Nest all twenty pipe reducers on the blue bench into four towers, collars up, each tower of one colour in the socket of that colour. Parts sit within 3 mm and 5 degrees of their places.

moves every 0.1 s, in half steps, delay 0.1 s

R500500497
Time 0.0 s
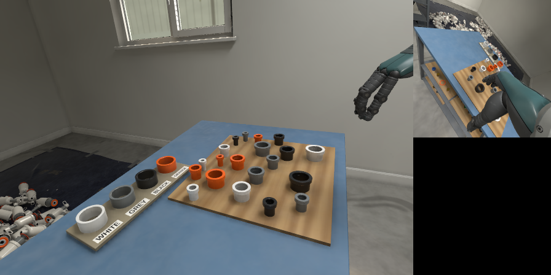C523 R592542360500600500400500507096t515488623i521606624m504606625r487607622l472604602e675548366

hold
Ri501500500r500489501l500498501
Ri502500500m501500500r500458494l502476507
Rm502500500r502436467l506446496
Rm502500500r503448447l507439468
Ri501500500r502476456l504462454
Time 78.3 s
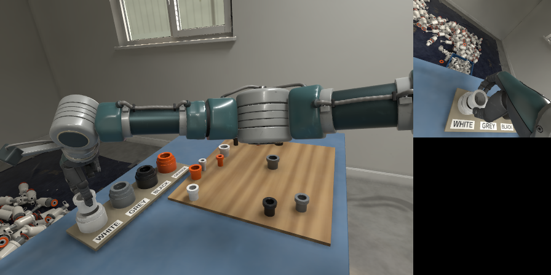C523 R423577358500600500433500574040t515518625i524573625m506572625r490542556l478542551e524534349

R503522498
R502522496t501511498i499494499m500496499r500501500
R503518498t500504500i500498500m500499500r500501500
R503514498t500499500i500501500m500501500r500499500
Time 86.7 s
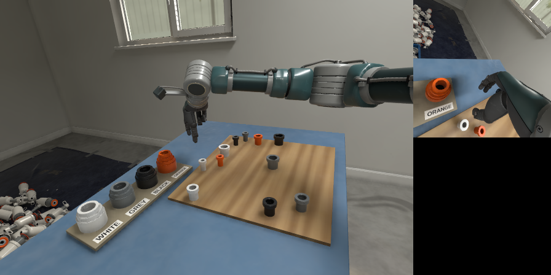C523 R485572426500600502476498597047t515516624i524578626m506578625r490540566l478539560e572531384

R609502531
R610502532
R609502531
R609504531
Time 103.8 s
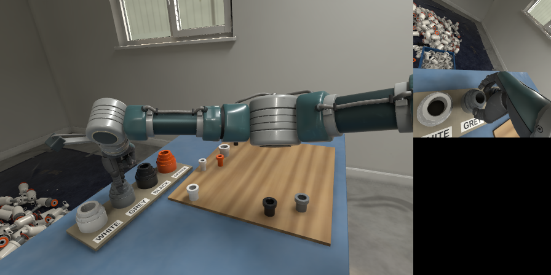C523 R435580377498600500461499592046t515516624i524578626m506578625r490540562l479540555e530539356

R534450522501496502500r500500502l500499504
R563458543500492500500t500499500r500500502l500500502e559494561
R582476561500488500500r500500502l500500501e580500572
R588492564499488498500r500500502e586502568
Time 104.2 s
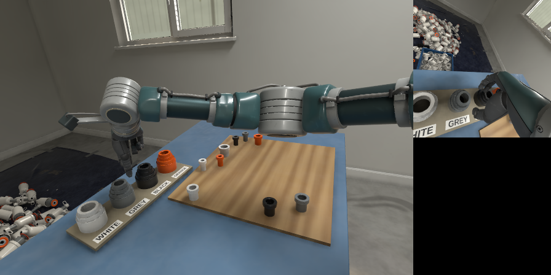C523 R443572384498600500458499591047t515516624i524578626m506578625r490540565l479539559e537538363

R588502564499488498500e590502560
R587504562499488498500
R588504564500488497500
R590504565502488499500
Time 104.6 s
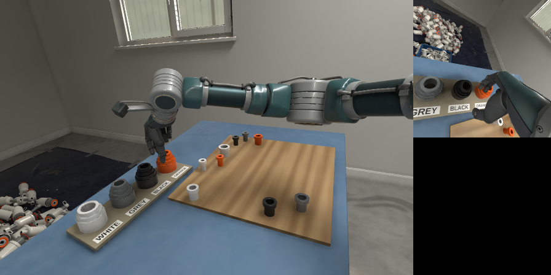C523 R461573398498600500450499587047t515516624i524578626m506578625r490540566l479539559e556538376

R590504565500488500500
R590504565499488498500
R587504565499488498500
R587506565500488500500
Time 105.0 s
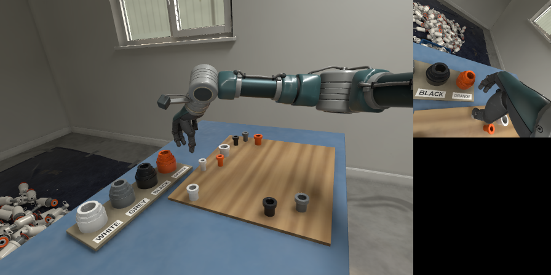C523 R480574412499600500443499582047t515516624i524578626m506578625r490540566l479539559e576535384

R588506564500488500500
R588508564500488500500
R584514562500488500500
R576522558500490500500
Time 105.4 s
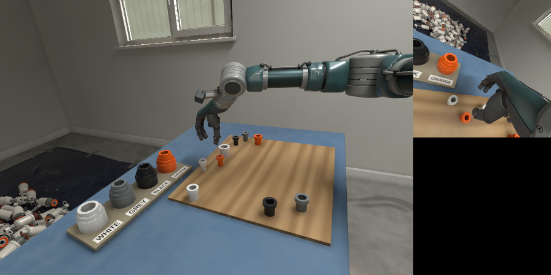C523 R498576426499600500435499576047t515516624i524578626m506578625r490540566l479539559e594528387

R557528542500494500500
R535532523502496499500
R516522508
hold
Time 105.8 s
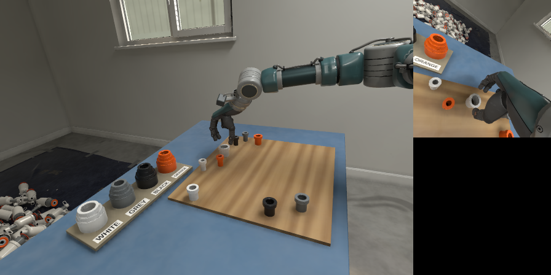C523 R508583434500600501432500573047t515516624i524578626m506578625r490540566l479539559e602522387

hold
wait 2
R500510497
R498524497
R498530497
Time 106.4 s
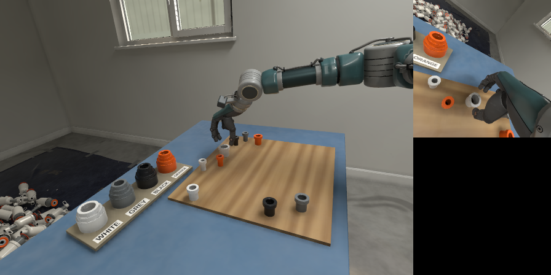C523 R508584434500600501432499573047t515516624i524578626m506578625r490540566l479539559e602523387

R500524497t500503500i499496499m500498500
R503514498t500508500i499490499m500492500
R502506496t500512500i499487500m500489501
R500502497t500511500i500490500m500489500
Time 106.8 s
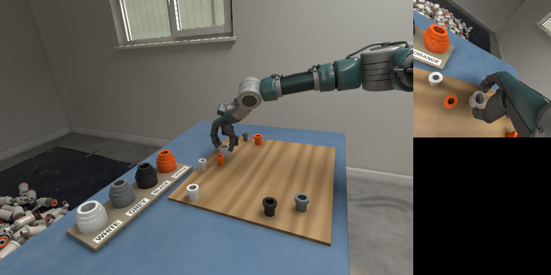C523 R507589434500600501432500573041t515518624i524574625m506575625r490540566l479539559e602524387

Rt500501500i500501500m500502500
Rt501506498i500500499m500501499r500500498l500500498
Rt502512497i499498499m500499498r500500497l501500497
Ri499495498m500496498
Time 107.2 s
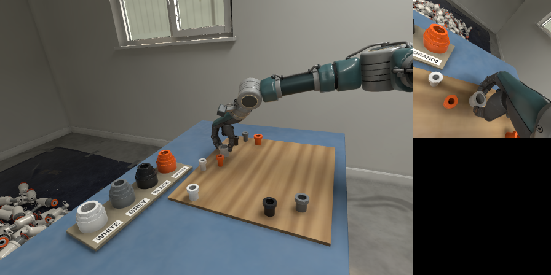C523 R507589434500600501432499573034t515522625i524570625m506572625r490540566l478539559e601524387

Rt501512497i499492498m500493498r500500497l501501497
R503486498t501511498r500500497
R502462496l500500498
R496434491t501512498i499493499r500500497l500500498
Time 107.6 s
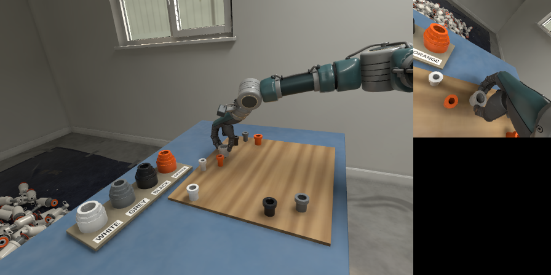C523 R507589434500600501432500573032t515523624i524570625m506571625r490540562l479540555e602524387

R483416480
R461422462m500495499r500501497l500501498
R437448440
R419472426e434538500
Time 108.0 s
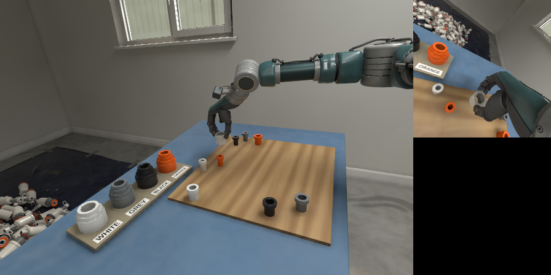C523 R504574431500600501432499573032t515523624i524570625m506570625r490540559l479540553e601523387

R414484422r499501498l500501498e429536496
R415488421500500500500
R417492420
R417492420r500502499
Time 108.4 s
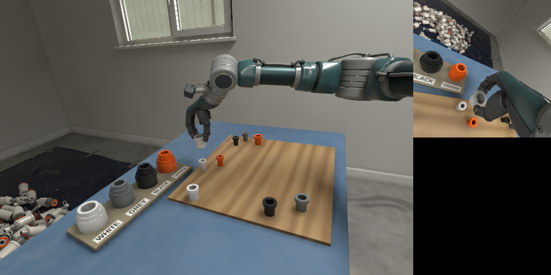C523 R486570415500600501432500573032t515523624i524570625m506570625r490542556l478542551e586530387

R415492421
R414492420
R414490420
R415490421e409506463
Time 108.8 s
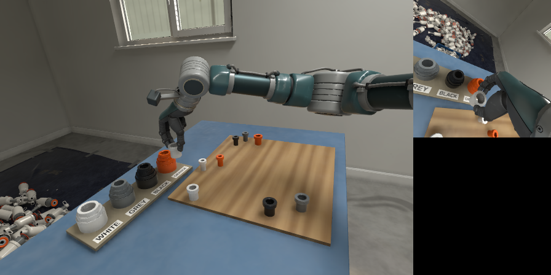C523 R468569399500600500432500573032t515523624i524570625m506570625r490543556l478542551e568536382

R417492420500502500500
R417492420
R415490421
R415492421501500502500
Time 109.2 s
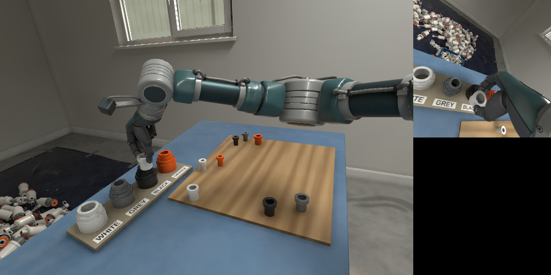C523 R451567383501600500433500574032t515523624i524570625m506570625r490543556l478542551e549537373

R415492421
R418500422
R420508425
R436522438
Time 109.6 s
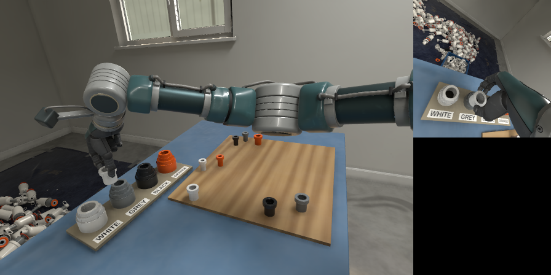C523 R433566367500600500433500574032t515523624i524570625m506570625r490543556l478542551e531536358

R461534462
R485532484
R498518494
hold
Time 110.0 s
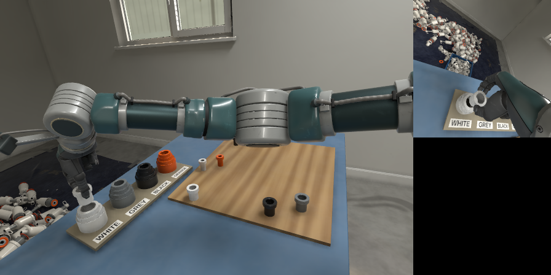C523 R423572358501600500433500574032t515523624i524570625m506570625r490543556l478542551e523536348

hold
R503506498e498494501
R503512498e500498500
R504516499
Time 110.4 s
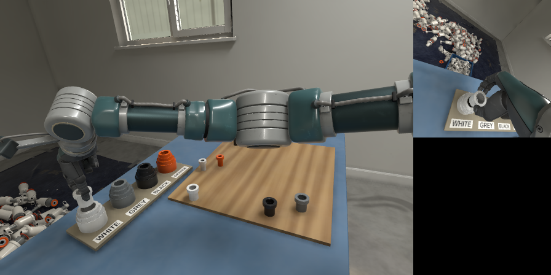C523 R423574358500600501433500574032t515523624i524570625m506570625r490543556l478542551e523535348

R503518498
R503520498
R503522498t501509498i499495499m500496499
R503520498t500503500i500498500m500499500
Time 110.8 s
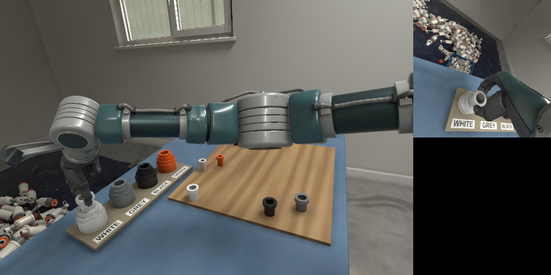C523 R423578358500600501433500574032t515523624i524570625m506570625r490543556l478542551e524537348

R502516499t500499500i500501500m500501500
R500510497t500499500i500501500m500501500
R503504498t500499500i500502500m500502500
R503500498t500498500i500503500m500503500
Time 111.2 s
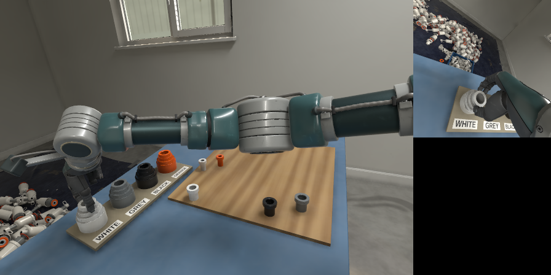C523 R423581358500600500433500574035t515521625i524571625m506572625r490543556l478542551e524539347

Rt500494500i500506500m500506500r500499501l500499501
Rt500495500m500504500r500499502
Rm500503500r500498506l500499504
R503494498r500499504l501499504
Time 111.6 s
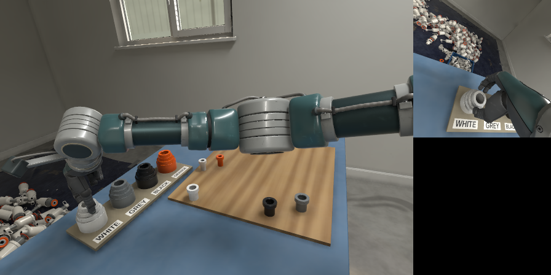C523 R423582358500600501433500574046t515516625i524577625m506577625r490542557l478541551e524539348

R503476498r500498507l501499506
R510456503500502500500r500499505
R534450522500506500500r500499504l500499504
R561458544500510500500t500503500i500497500m500497500r500500502
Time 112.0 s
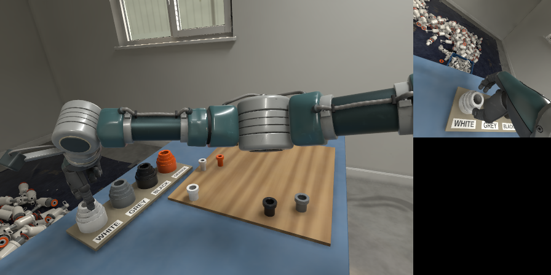C523 R424577358500600500433500574047t515516625i524577625m506578625r490540564l479540557e524537349

R582474561500512500500t500505500i500498500m500498500
R588488566500512500500t500502500i500498500m500498500
R591498567499512498500t500504500i500498500m500498500e572508566
R590502565499514498500t500499500i500499500m500499500e573502560
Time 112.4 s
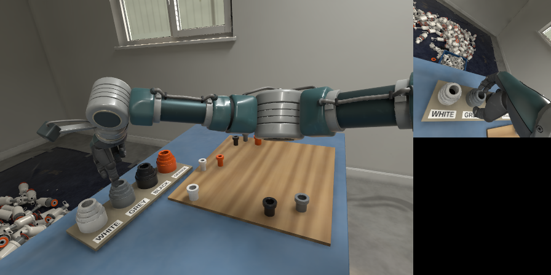C523 R438571370499600501439499579042t515519625i524575625m506576625r490540566l478539559e536539362

R590502565499514498500t500499500
R588502566500512500500t500499500
R588502566500512500500
R588502566502512499500
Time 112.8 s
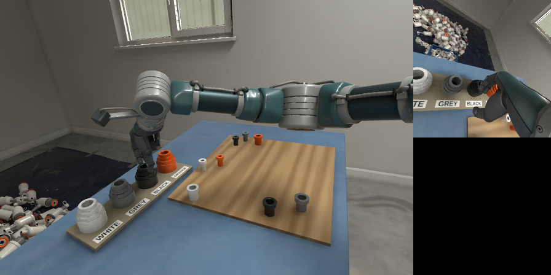C523 R456572384499600500447499585041t515519625i524574625m506575625r490540566l478539559e552540374

R588500566500514497500
R588502566499514498500
R588500566500512500500
R588502566500512500500
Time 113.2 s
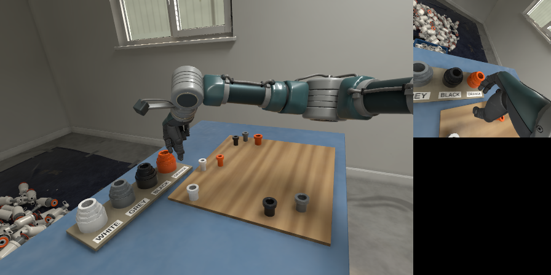C523 R474573399500600500455500589041t515519625i524574625m506575625r490540566l478539559e569538382

R588500566500514500500
R588502566500514500500
R588500566500512500500
R589500568500512500500
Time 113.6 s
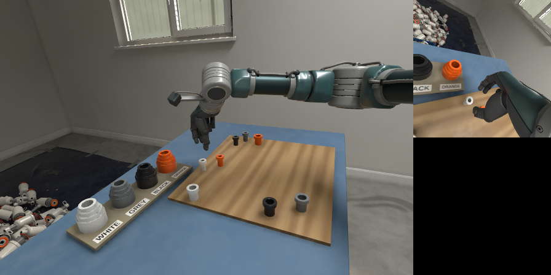C523 R492574413500600501464499593041t515519625i524574625m506575625r490540566l478539559e586533386

R589500568500514500500
R588500566500514500500
R588502566500512500500
R590502565500512500500
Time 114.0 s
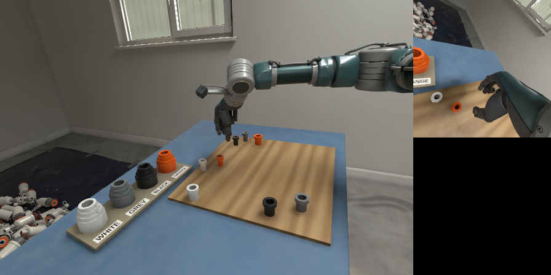C523 R510574428500600500472500596041t515519625i524574625m506575625r490540566l478539559e600523387

R590502565500514500500
R587504565502514499500
R584510564502512499500
R578518559500512500500e521480494
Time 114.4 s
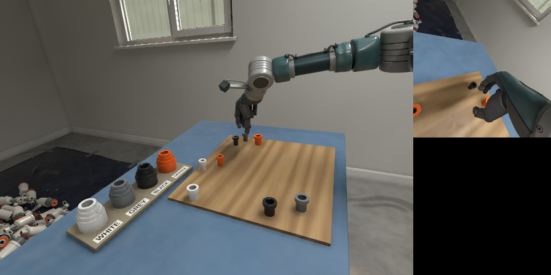C523 R528575442500600500482500598041t515519625i524574625m506575625r490540566l478539559e610512386

R560526542e513498498
R535530523500504500500e504506499
R516522508e496502501
hold
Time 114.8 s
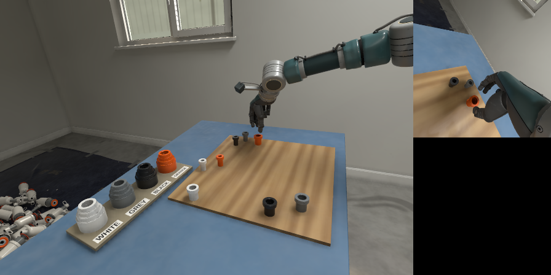C523 R541580452500600500487500599041t515519625i524574625m506575625r490540566l478539559e614510385

hold
R500496497
hold
hold
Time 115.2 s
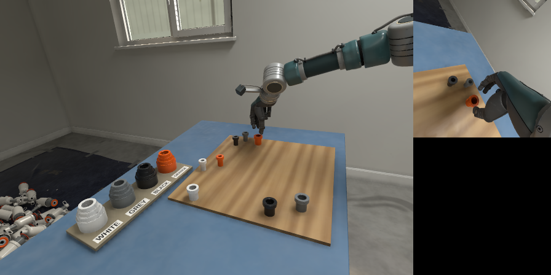C523 R541582453500600500487500599041t515519625i524574625m506575625r490540566l478539559e614509385

R499512496
R499528496
R499536496
R500530497t500503500i500497500m500497500
R500518497t500509500i500491500m500492500
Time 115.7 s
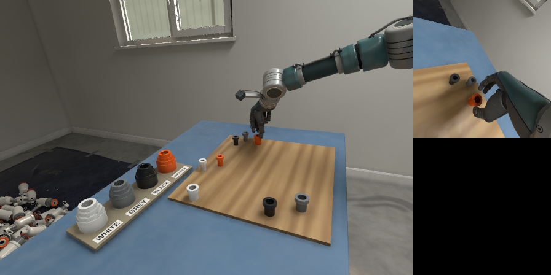C523 R541587452500600500487500599041t515519625i524574625m506575625r490540566l478539559e612511386

R503508498t500513500i500488500m500488500
Rt500506500i500494500m500494500
Rt500504499i499498499m500499499r500500499
Rt501510497i499497498m500498498r500500497l501501498
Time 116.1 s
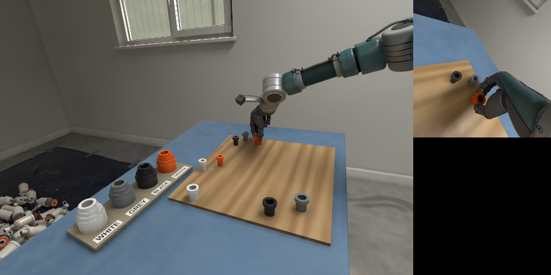C523 R541589452500600500487500599025t515526625i524566626m506566626r490540566l478539559e612512386

Rt501513496i499495498m500496498
R500494497r500500497l501501497
R500474497t501512497i499492498m500493498r500500497
R499448496l500500498
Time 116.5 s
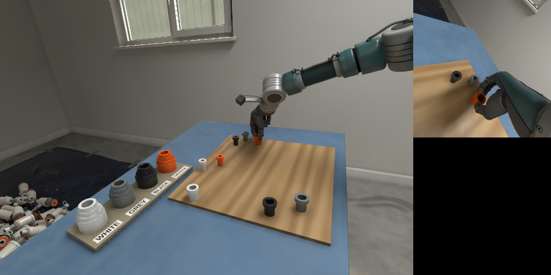C523 R541589452500600500487500599024t515528624i524567625m506567625r490540563l479540557e612512386

R488426491r500500497l500500498
R470416483m500494498l500500498
R438432472500498500500r500501497l500501498
R413458461
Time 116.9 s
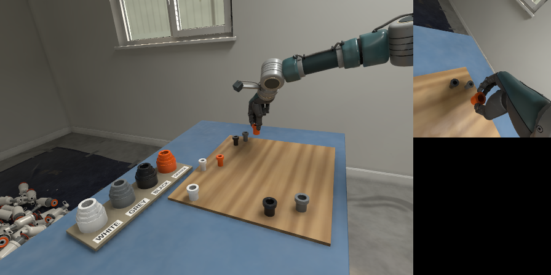C523 R538576451500600500487500599024t515528624i524567625m506566625r490540560l479540555e613510385

R398478455500496500500r500501498l500501498
R395486454500496500500
R395488454500496500500e414564502
R395488451500496500500r499501499l500501499e408552497
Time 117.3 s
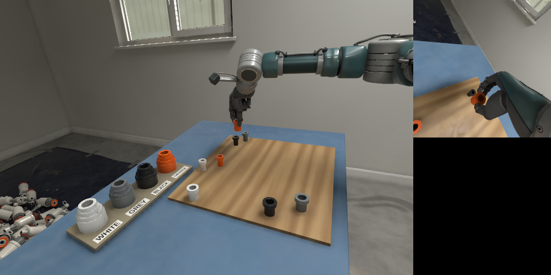C523 R518570443500600500485500599024t515528624i524567625m506566625r490541557l478541552e601522387

R397486453500494500500
R397490453500494500500
R397490453501496502500t502512497r500501499
R397490453503496500500
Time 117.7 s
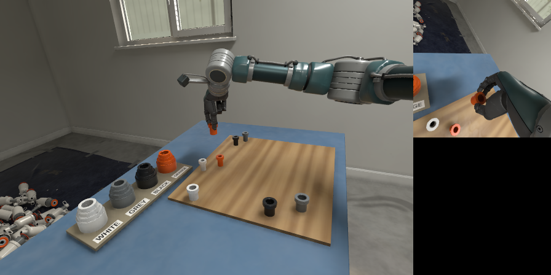C523 R496568433500600500482501598024t515528624i524567625m506566625r490542557l478542551e581532386

R397488453503496500500
R397492453500496500500
R401498455500496500500
R407506457501496502500
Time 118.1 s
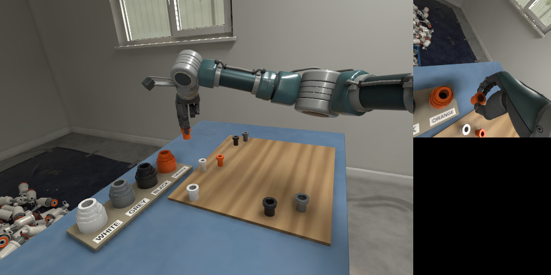C523 R474566424501600500479500598024t515527624i524567625m506566625r490543556l478542551e560535379

R430518468501496502500
R459526479
R484520492
hold
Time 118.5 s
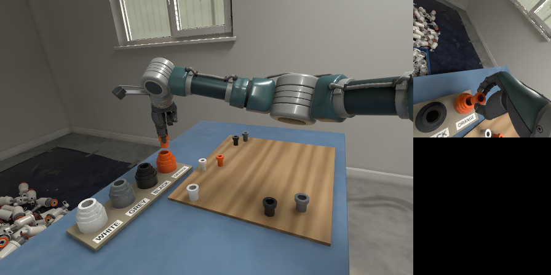C523 R459569417501600500476500597024t515527624i524567625m506566625r490543556l478542551e546535371

hold
hold
R502506496
R504512495
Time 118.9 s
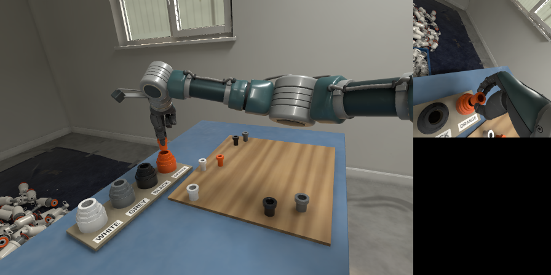C523 R458571417500600500476500597024t515527624i524567625m506566625r490543556l478542551e545535371

R504518495
R503518498e502502499
R503520498
R503522498t501509498i499495499m500496499
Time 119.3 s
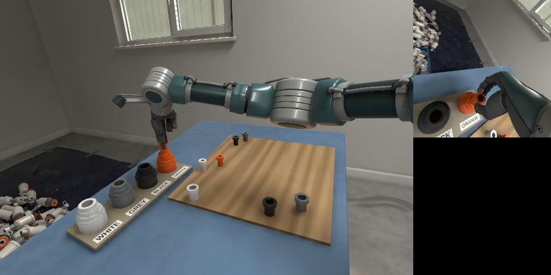C523 R458574417500600500476500597024t515527624i524567625m506566625r490543556l478542551e546536371

R502520496t500503500i500498500m500499500
R502514496t500499500i500501500m500501500
R503508498t500499500i500501500m500501500
Rt500498500i500502500m500502500
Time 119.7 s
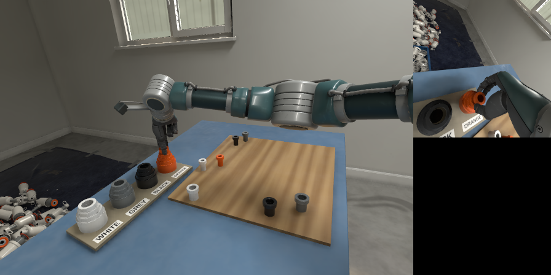C523 R459579417500600500476500597026t515526625i524567625m506567625r490543556l478542551e546538371

R502500499t500498500i500503500m500503500
Rt500494500i500506500m500507500r500499501l500499501
Rm500508500r500497503
Rm500508501r500498506l500498503
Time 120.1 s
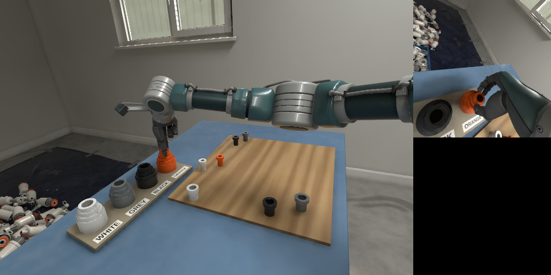C523 R459579417500600500476500597032t515523625i524571625m506569625r490542556l478542551e546538371

R502494496m500502500l501498506
R504474495m500499500l501499504
R508456491r500500502l500500503
R533452470500504500500r500500502l500500502
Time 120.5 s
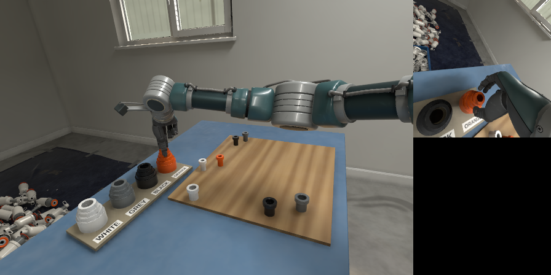C523 R459578417500600500476500597041t515519625i524574625m506576625r490540562l478540557e546538371

R559462448500510500500r500500502
R578478434500512500500r500500502
R584492429500512500500r500500502l501500501e573510533
R586504425499512498500r500500502
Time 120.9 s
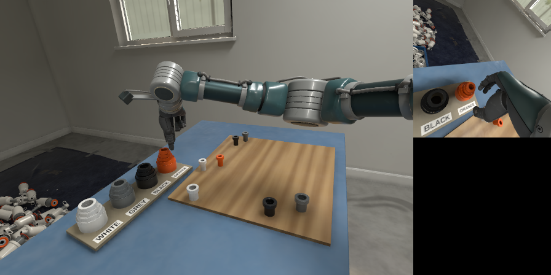C523 R468570408499600501482499598040t515519625i524574625m506575625r490540564l478540558e556539376

R586508425499514498500
R584508426499514498500
R584510426499512498500
R586510425498512497500
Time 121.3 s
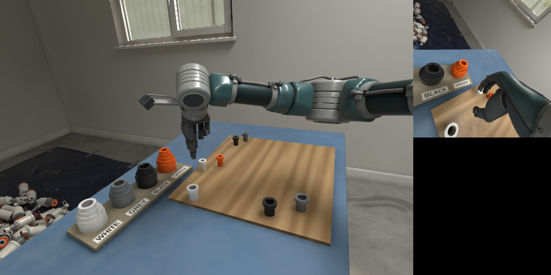C523 R486571394499600501491499600040t515519625i524574625m506575625r490540566l479540559e570540381

R586510425498512497500e546494511
R584508426499514498500e542466516
R583508424499514498500e539438521
R584510426499514498500e532428519
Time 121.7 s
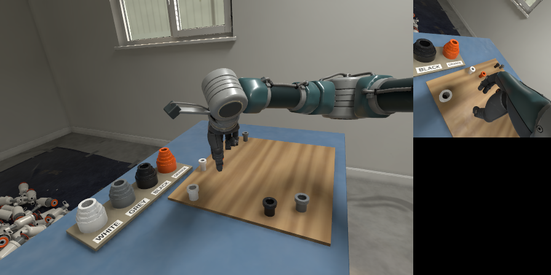C523 R505573377499600501501499600040t515519625i524574625m506575625r490540566l479540559e582534385

R586514428499512498500e528434514
R584520429498512497500e519450508
R576528435498510497500e511466504
R557534452499508498500e507484502
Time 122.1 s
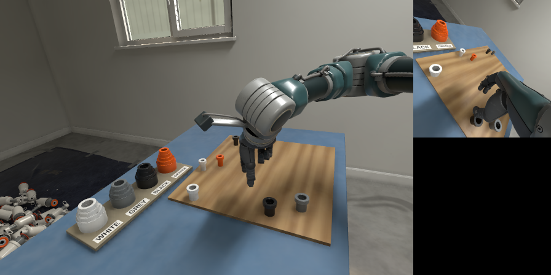C523 R520576365499600501508499600040t515519625i524574625m506575625r490540566l479540559e585525387

R534534469e507502502
R516522485
R505510494
hold
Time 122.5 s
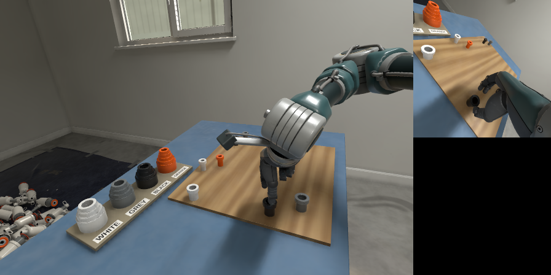C523 R529582358500600501511499599040t515519625i524574625m506575625r490540566l479540559e585524387

hold
R500512497
R500524497
R500530497
